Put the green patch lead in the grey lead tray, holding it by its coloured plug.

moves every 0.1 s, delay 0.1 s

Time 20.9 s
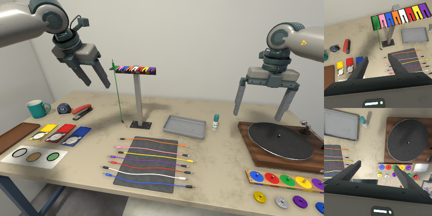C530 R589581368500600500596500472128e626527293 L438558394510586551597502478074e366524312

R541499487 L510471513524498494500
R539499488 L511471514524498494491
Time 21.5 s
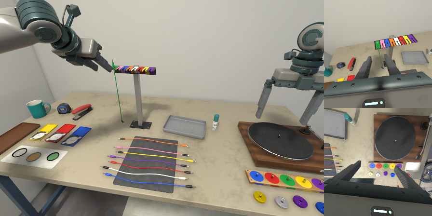C530 R607581363500600500596500472128e636529284 L443544402514558580598501482048e362528309

R511499496 L508486521521499496500
L506491518518499496500e499510504
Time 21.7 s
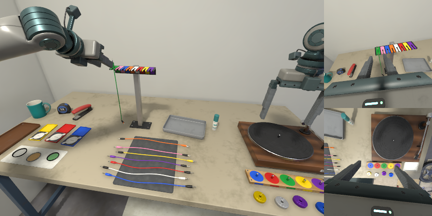C530 R610581362500600500596500472128e637529283 L444542405514550585599501483039e361530310

L504495512513500497500
hold
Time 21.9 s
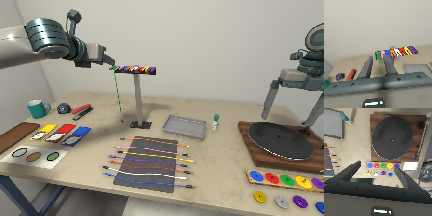C530 R611581362500600500596500472128e638529282 L445540409515538591599500484039e361532310

hold
hold
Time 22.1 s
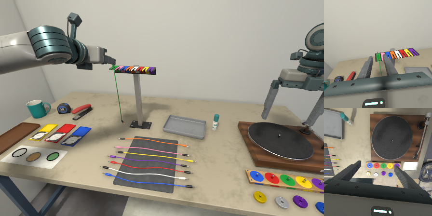C530 R611581362500600500596500472128e638529282 L446540411516535592599500483039e361533310

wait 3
R500498498 L500498498
hold
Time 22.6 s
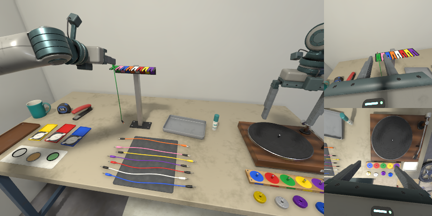C530 R611581362500600500596500472128e638529282 L446540411516534593599500483039e361533310

R501498497
R501499498 L501498498
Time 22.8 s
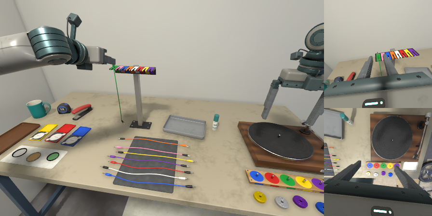C530 R611580361500600500596500472128e638529282 L445540410516534593599500483039e361533310

hold
hold
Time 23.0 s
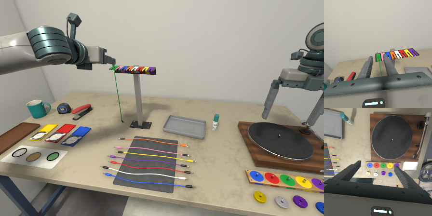C530 R611580361500600500596500472128e638529282 L445540410516534593599500483039e361533310

hold
L501501503500499500496
L501503508500499500491
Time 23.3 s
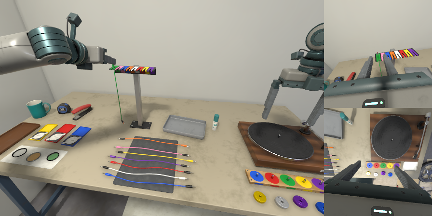C530 R611580361500600500596500472128e638529282 L446540410516534593599500483039e361533310

L502507515
L503508519500500500496
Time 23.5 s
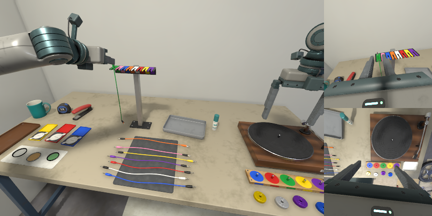C530 R611580361500600500596500472128e638529282 L446540412515534593599500484030e361533311

L503509520
L503507519501500500495
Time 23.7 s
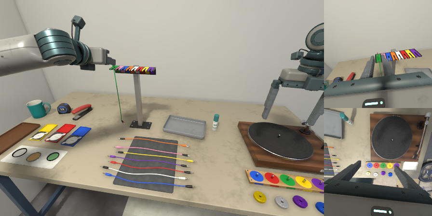C530 R611580361500600500596500472128e638529282 L446542415515535593599500484026e362533312

L503506515
L502504511
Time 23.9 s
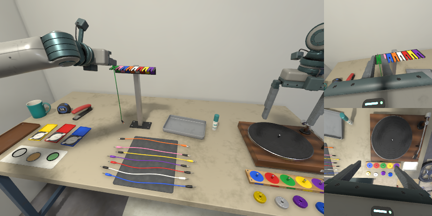C530 R611580361500600500596500472128e638529282 L447543418515534593599500484021e363533314

L502502506
hold
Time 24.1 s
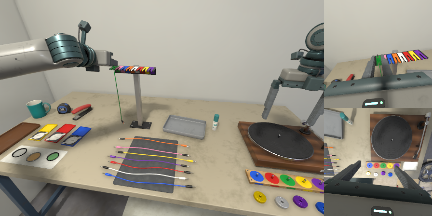C530 R611580361500600500596500472128e638529282 L447544421515534593599500484021e364533315

hold
L500498499500500500478
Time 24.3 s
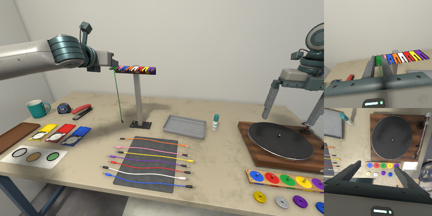C530 R611580361500600500596500472128e638529282 L447545421515534593599500484021e365533315

hold
hold
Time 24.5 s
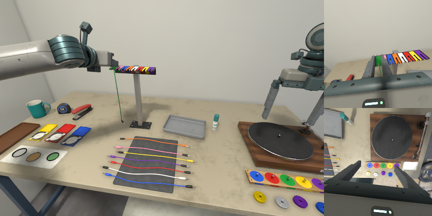C530 R611580361500600500596500472128e638529282 L447545421515534593599500484020e365533315

hold
hold
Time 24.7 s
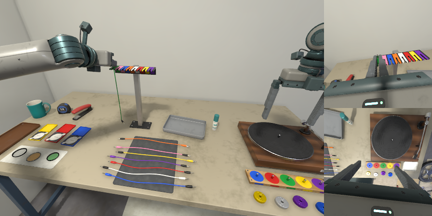C530 R611580361500600500596500472128e638529282 L447545421515534593599500484007e365533315

hold
L500488496e502492499
L500477493
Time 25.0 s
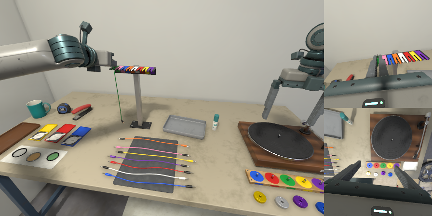C530 R611580361500600500596500472128e638529282 L447545421515534593599500484007e365533315

L499468488
L498465482
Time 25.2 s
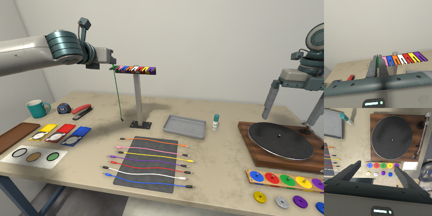C530 R611580361500600500596500472128e638529282 L447541420515534593599500484007e365532315

L498466477
L500468473
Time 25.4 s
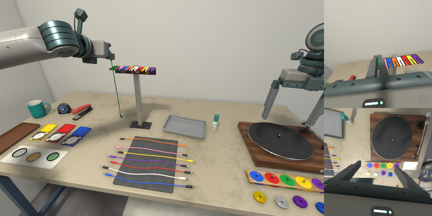C530 R611580361500600500596500472128e638529282 L447535418515534593599500484007e365530314

L505474471500499500500
L511480470500498500500e506482497
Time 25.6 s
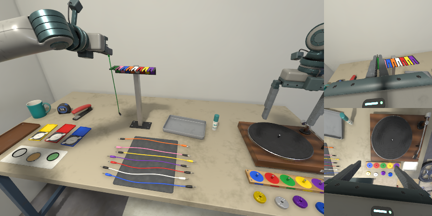C530 R611580361500600500596500472128e638529282 L446531415515534593599500484007e364529312

L518487470500496500500
L524495470500495501500
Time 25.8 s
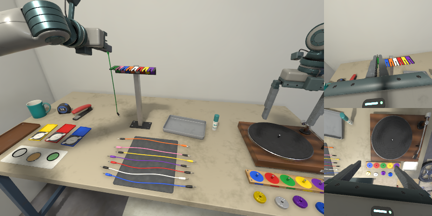C530 R611580361500600500596500472128e638529282 L448527409514534593599500485007e364527311

L532501472500495501500
L538506475500494500500
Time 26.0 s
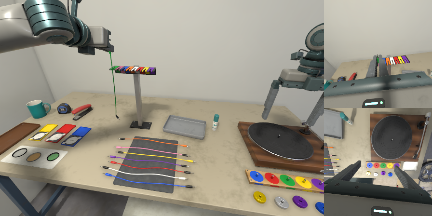C530 R611581361500600500596500472128e638529282 L452527404511534593599500488007e366523312

L547509480500493500500e545467526
L553511486500492500500e558464531
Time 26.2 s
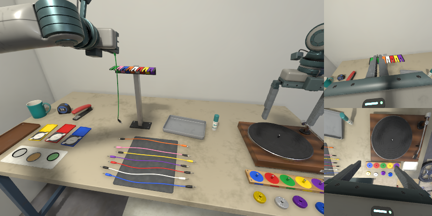C530 R611581361500600500596500472128e638529282 L457528401509534594600500490007e371519314

L560513494500491500500e570463535
L563514500500491500500e579469537
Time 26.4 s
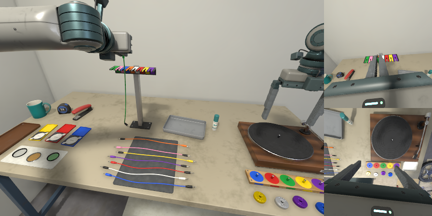C530 R611581361500600500596500472128e638529282 L467530398504534594600500496007e379513319

L564516507500491500500e585475536
L563516512500490500500e587483534
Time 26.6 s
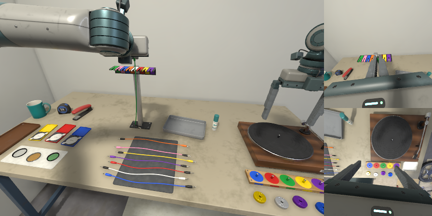C530 R611581361500600500596500472128e638529282 L478533399498534594600500502007e391507325

L561518517500490500500e587491532
L559518521500491500500e585499528
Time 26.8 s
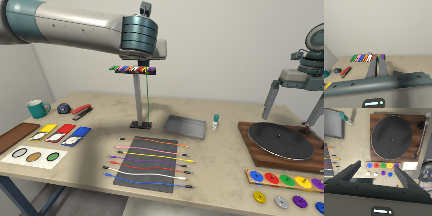C530 R611581361500600500596500472128e638529282 L488535401493534594600500507007e405503330

L556518524501491500500e580505525
L552518527501492500500e575511521
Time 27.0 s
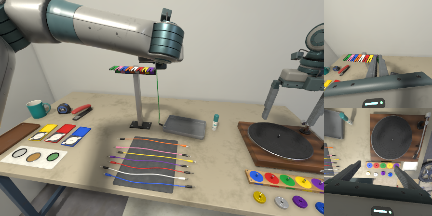C530 R611581361500600500596500472128e637529282 L498539405488535593599501513007e419502335

L546517528501492500500e568514517
L540516529501493500500e560517514
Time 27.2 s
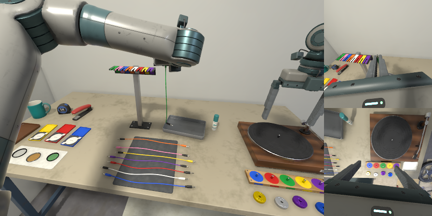C530 R611581361500600500596500472128e637529282 L506542410483535592598501518007e432503338

L533514527501494499500e551518511
L527513525501495499500
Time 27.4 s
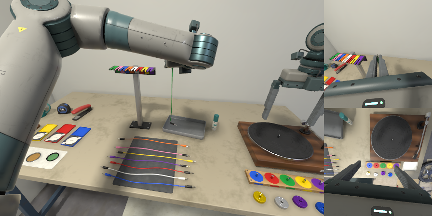C530 R611581361500600500596500472128e637529281 L513545414478534591597501523007e442505341

L521511521
L516509517500497500500
